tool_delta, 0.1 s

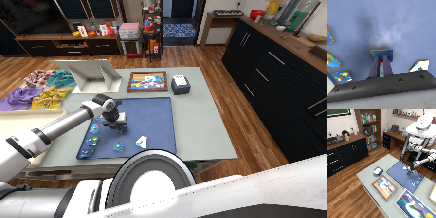R -247 569 290, 0 100 0, 100 0 8, 10. Base. Camera 611, 0 80 60, 100 0 0

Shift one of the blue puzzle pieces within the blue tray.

R525512478500500500490 B500500500
